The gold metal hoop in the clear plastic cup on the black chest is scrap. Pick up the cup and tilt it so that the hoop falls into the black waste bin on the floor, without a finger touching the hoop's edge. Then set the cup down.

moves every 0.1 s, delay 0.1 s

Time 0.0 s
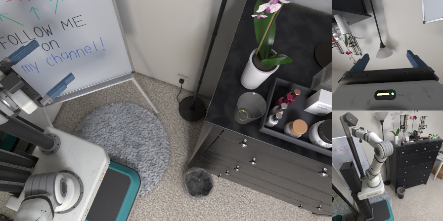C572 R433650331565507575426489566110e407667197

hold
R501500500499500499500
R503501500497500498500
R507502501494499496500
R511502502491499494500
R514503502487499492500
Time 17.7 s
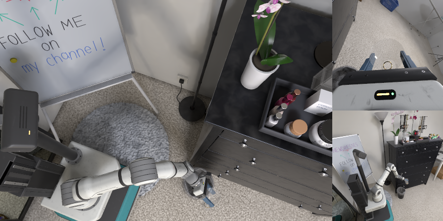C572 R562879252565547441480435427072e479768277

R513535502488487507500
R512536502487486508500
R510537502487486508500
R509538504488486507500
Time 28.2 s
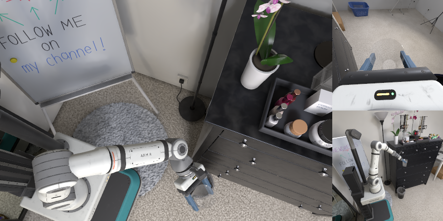C572 R533758250546556431430475433072e430679268

R499459509514503491500
R500455508512500493500
R501451508509496495500
R502446507505490497500
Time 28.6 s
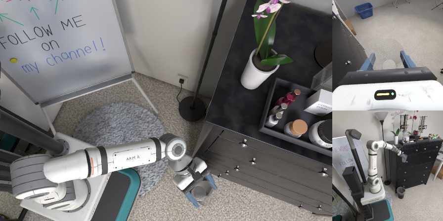C572 R533740254551563442427496432072e419676264

R503443507502486498500
R503441506501484499500
R504441506500484500500
R504441507500484500500
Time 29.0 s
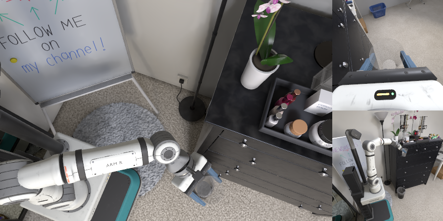C572 R534717257562564455441500419072e408674261

R504443509499484500500
R507450514499484500500
R511458521500484500500
R517471531500485499500
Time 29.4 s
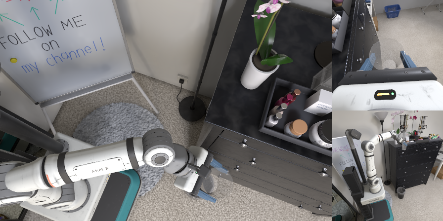C572 R536695262570564470461500408072e405674260

R521483541500486499500
R525493549500487500500
R527498553500488500500
R528500555500488500500
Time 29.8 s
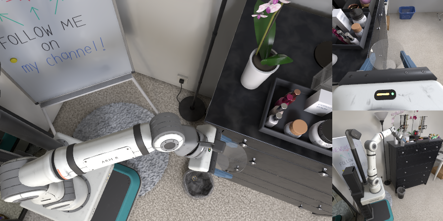C572 R545688279575565484479500402072e413674263

R527500555500487499500
R527500555501487499500
R526501553501488499500
R523506546500490500500
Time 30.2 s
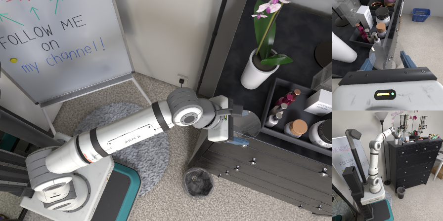C572 R555688299576564495494500400072e427678269

R518511537500491500500
R512515524500494499500
R506517514501496499500
R502516507
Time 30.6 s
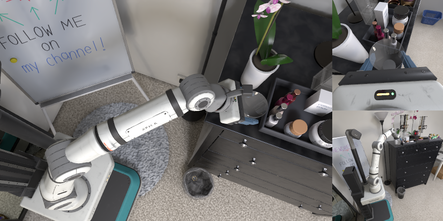C572 R563693315577564505507499400072e436682275

R500513502
R500509500
R500505499
hold
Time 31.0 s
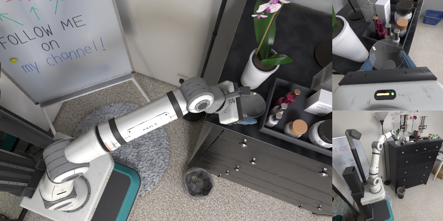C572 R563698316577564506508500400072e435682275

hold
hold
R501500500500500500500
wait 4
R500500500500500500537
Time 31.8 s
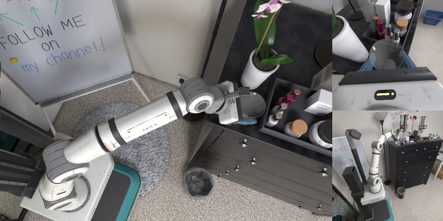C572 R563698316577563507508500400072e435682275

hold
hold
hold
hold
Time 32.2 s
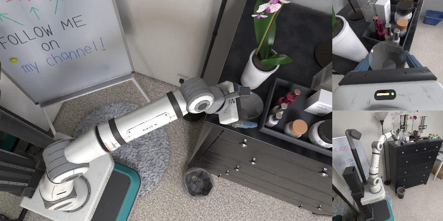C572 R563698316577563507508500400098e435682275

hold
R499499500
R494497499499500501500
R488492499
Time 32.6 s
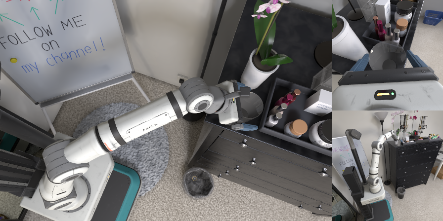C572 R563698316577563506508500400109e435682275

R479484499
R472477498
R467473497
R466472497
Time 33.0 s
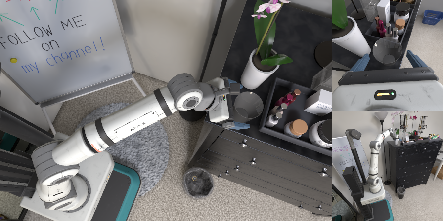C572 R554691316577564506508500400109e429679273

R467472498
R470475498
R477481498
R485488499
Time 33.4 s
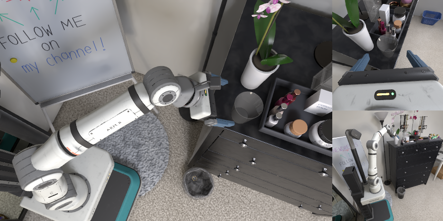C572 R541680315577564506508500400109e420676270

R494494500
hold
hold
hold
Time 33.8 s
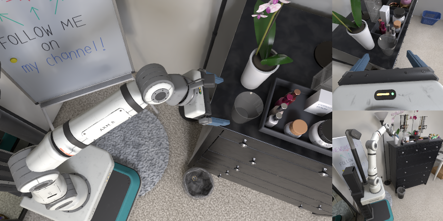C572 R538678314577564506508500400109e418676269

hold
hold
hold
hold
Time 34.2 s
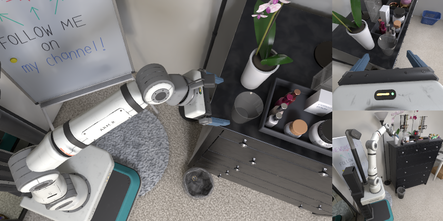C572 R538678314577564506508500400109e418676269

hold
hold
hold
hold
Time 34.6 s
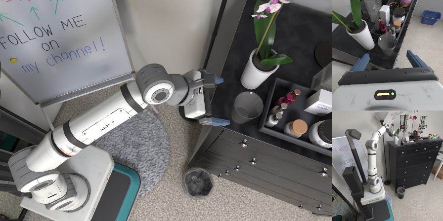C572 R538678314577564506508500400109e418676269

done
